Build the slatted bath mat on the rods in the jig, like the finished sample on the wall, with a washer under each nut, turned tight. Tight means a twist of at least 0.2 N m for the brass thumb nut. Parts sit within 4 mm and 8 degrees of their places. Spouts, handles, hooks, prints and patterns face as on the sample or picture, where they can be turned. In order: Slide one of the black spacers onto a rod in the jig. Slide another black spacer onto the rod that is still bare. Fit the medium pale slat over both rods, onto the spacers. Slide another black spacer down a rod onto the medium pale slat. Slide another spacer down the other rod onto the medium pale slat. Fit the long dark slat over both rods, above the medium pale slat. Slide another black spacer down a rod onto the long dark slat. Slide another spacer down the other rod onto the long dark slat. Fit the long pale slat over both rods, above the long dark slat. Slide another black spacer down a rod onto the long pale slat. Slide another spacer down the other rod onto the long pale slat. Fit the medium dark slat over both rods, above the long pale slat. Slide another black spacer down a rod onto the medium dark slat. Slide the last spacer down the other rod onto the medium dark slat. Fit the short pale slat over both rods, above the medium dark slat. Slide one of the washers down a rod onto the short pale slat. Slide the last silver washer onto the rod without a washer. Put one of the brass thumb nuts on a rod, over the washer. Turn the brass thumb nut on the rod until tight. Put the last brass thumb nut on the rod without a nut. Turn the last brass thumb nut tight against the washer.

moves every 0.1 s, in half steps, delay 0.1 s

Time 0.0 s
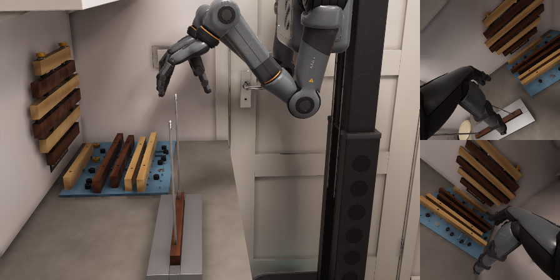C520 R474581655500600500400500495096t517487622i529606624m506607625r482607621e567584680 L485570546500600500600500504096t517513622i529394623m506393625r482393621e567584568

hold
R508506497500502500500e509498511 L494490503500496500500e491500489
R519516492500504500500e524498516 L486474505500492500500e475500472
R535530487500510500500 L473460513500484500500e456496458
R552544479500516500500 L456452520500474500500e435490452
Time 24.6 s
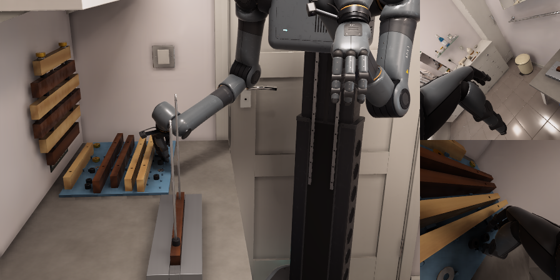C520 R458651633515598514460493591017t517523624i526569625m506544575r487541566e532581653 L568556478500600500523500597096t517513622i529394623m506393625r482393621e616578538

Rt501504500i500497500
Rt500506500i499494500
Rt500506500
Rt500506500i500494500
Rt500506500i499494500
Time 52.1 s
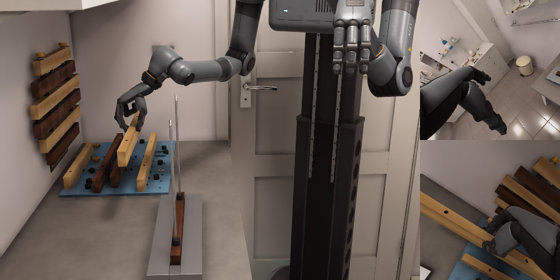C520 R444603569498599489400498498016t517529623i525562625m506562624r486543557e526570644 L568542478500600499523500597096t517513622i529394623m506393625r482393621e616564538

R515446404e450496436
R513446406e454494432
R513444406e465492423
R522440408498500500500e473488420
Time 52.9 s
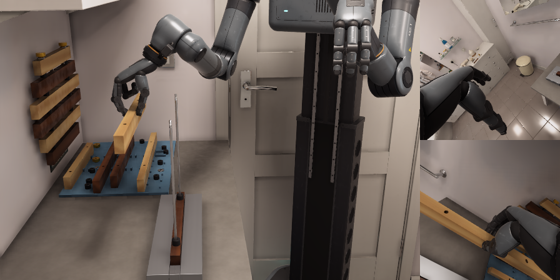C520 R453578528498599488400497498016t517529623i525562625m506562624r486543557e509565613 L568542478500600500523500597096t517513622i529394623m506393625r482393621e616564538

R561428440e482472439
R565430446e500474438
R572432451500500500500
R572436453
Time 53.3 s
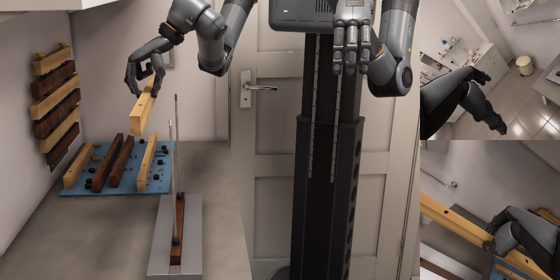C520 R466563514498599488400497498016t517529623i525562625m506562624r486543557e506559599 L568542478500600499523500597096t517513622i529394623m506393625r482393621e616564538

R564448458
R544480472
R521508486
R508514495
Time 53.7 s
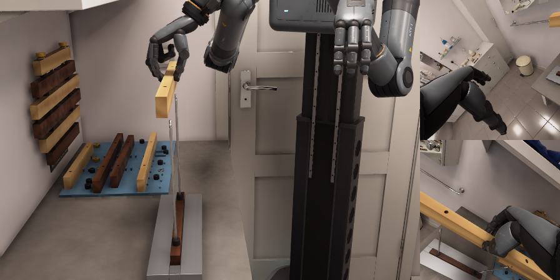C520 R479553506497599488400497498016t517529623i525562625m506562624r486543557e510555587 L568542478500600500523500597096t517513622i529394623m506393625r482393621e616564538

R502506500
hold
hold
hold
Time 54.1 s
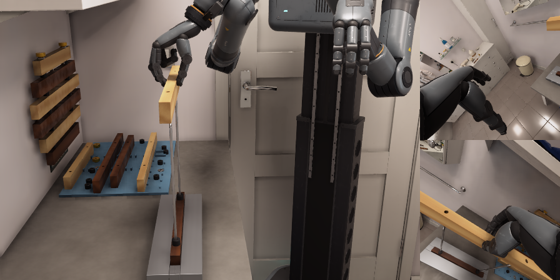C520 R480555505497599488400497498016t517529623i525562625m506562624r486543557e511555588 L568542478500600500523500597096t517513622i529394623m506393625r482393621e616564538

hold
Rt502525491
hold
hold
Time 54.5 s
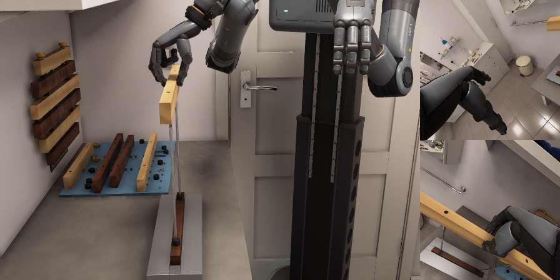C520 R480555505497599488400497498016t517529623i525562625m506562624r486543557e511555588 L568542478500600500523500597096t517513622i529394623m506393625r482393621e616564538

hold
hold
R502504502
R502508502
R502508502
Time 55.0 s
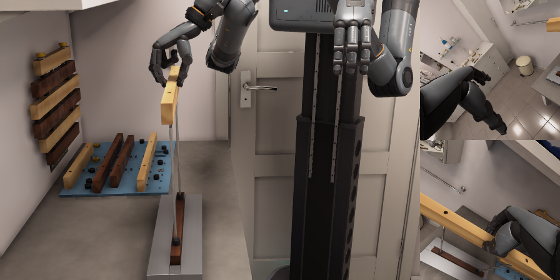C520 R480556505497599488400497498016t516529623i525562625m506562624r486543557e511556588 L568542478500600500523500597096t517513622i529394623m506393625r482393621e616564538

R502508502502498500500
R500510502
R500510502
R500508500
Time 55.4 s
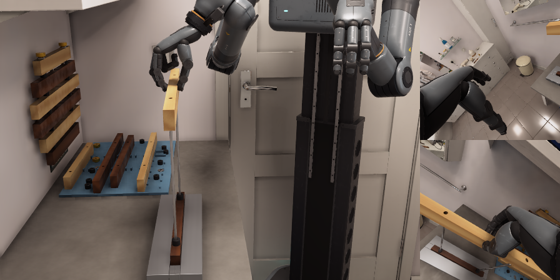C520 R480558505498599489400497497016t516529623i525562625m506562624r486543557e511556589 L568542478500600500523500597096t517513622i529394623m506393625r482393621e616564538

R500508500
R502510502
R502510502
R500508500
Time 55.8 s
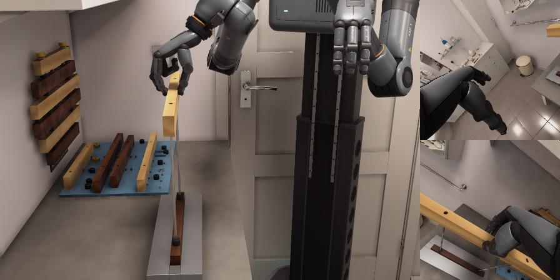C520 R480561505498599489400497497016t516529623i525562625m506562624r486543557e512557590 L568542478500600500523500597096t517513622i529394623m506393625r482393621e616564538

R500508500
R500510500
R500510500
R502508502
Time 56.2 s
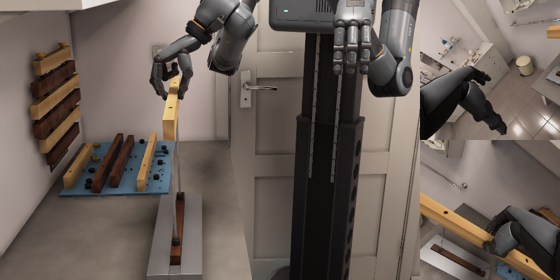C520 R480563505498599489400497497016t516529623i525562625m506562624r486543557e512558591 L568542478500600500523500597096t517513622i529394623m506393625r482393621e616564538

R502508502
R500510500
R500510500
R500506500
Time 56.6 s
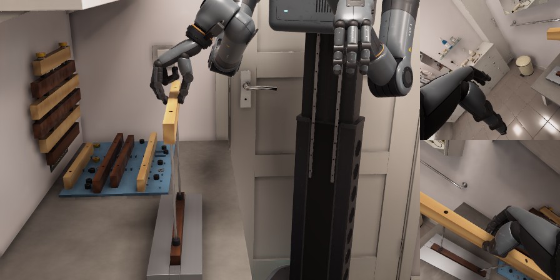C520 R480566505498599489400497498016t516529623i525562625m506562624r486543557e513559592 L568542478500600500523500597096t517513622i529394623m506393625r482393621e616564538

hold
hold
R500500502
R500514502
R500532502e497506514
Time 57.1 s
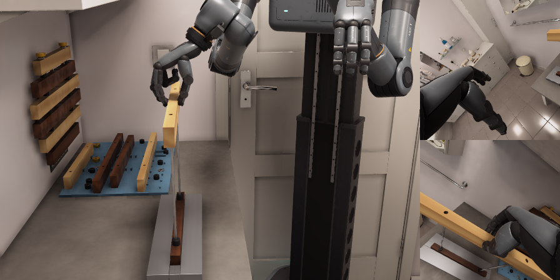C520 R480567505498599489400497497016t516529623i525562625m506562624r486543557e513559592 L568542478500600500523500597096t517513622i529394623m506393625r482393621e616564538

R500556502e500512520
R500574500e502514524
R502586500e485508530
R500592500498500500500e465500529
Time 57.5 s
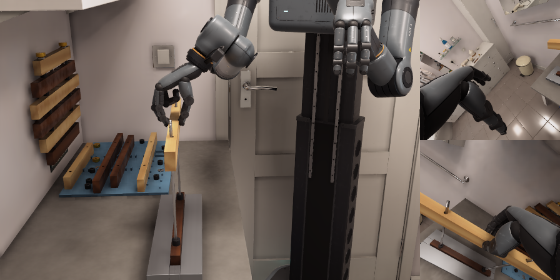C520 R480581505498599489400498498016t516529623i525562625m506562624r486543557e513561596 L568542478500600500523500597096t517513622i529394623m506393625r482393621e616564538

R500598500e460496524
R498598502e477498516
R498596500e501504508
R502596500e512506501
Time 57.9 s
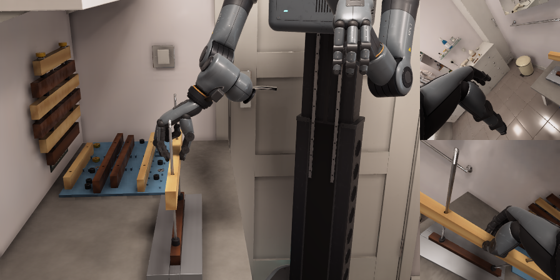C520 R480603505498599489400497498016t516529623i525562625m506562624r486543557e507561601 L568542478500600500523500597096t517513622i529394623m506393625r482393621e616564538

R504592500e510502497
R502586500e497494490
R500568500e495494488
R498548500t503519494i499489496m500490496e501498492
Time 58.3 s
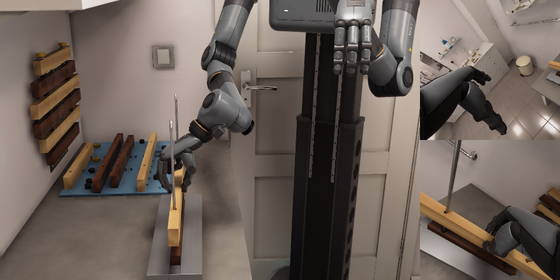C520 R480624505498599489400497498016t516529623i525562625m506562624r486543557e508561600 L568542478500600500523500597096t517513622i529394623m506393625r482393621e616564538

R500530500500500498500t501507499i500496499m500496499
R502516500t500499500i500501500m500501500
R502508500t500499500
R500500500t500499500i500502500m500502500
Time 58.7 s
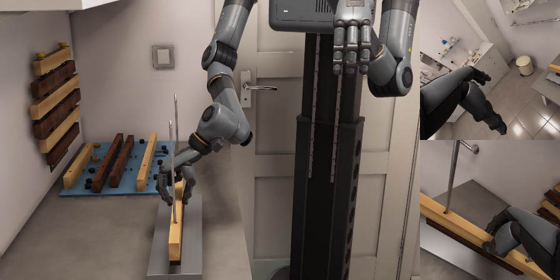C520 R480630505499599489400498498019t516527624i525563625m506563625r486543557e509561598 L568542478500600500523500597096t517513622i529394623m506393625r482393621e616564538

Rt500499500i500502500m500502500
Rt500495500i501507500m500506500r500499502
Rt500491500i501511500m500511500r500499505
Rt500488500i501514500m500514500r500498506
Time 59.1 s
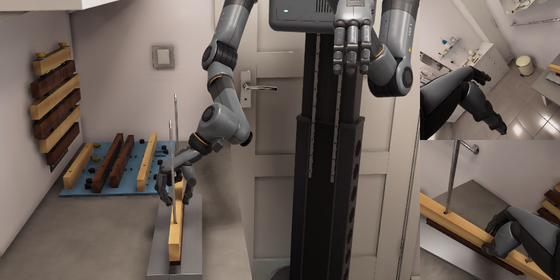C520 R480630505498599489400498498027t516524624i525568625m506568625r487542558e509561598 L568542478500600500523500597096t517513622i529394623m506393625r482393621e616564538

Rr500498506
Rr500499505
hold
Rr500500502
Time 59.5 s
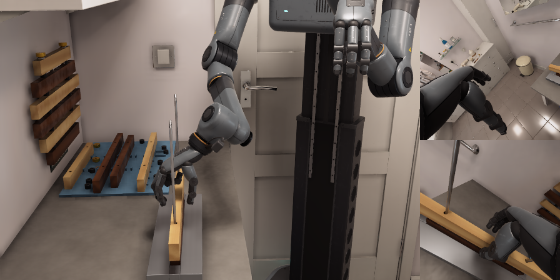C520 R480630505498599489400498498049t516513624i527579625m506580625r487540565e509561598 L568542478500600500523500597096t517513622i529394623m506393625r482393621e616564538

R500496502
R500484502t501500500
R500470500
R500458500
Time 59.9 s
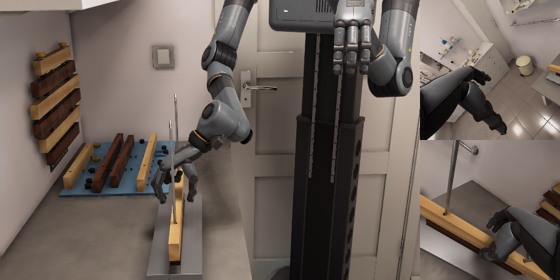C520 R480628505498599489400498498050t517513624i527580625m506580625r487540566e508561599 L568542478500600500523500597096t517513622i529394623m506393625r482393621e616564538

R502456500
R502466500
R500480500
R500490500
